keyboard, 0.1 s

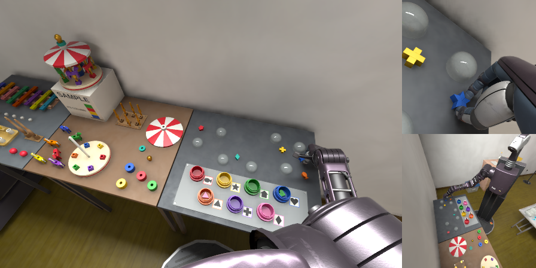R 400 661 349, 0 100 0, 46 0 89, 2, tips 13 30 104, 13 54 105, 6 37 62, -8 34 55, -18 33 49. Base. Head -20 54. Camera 679, 0 81 58, 100 0 0

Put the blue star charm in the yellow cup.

> a8 r12 s2 q3 x2 ring 0 0 -1
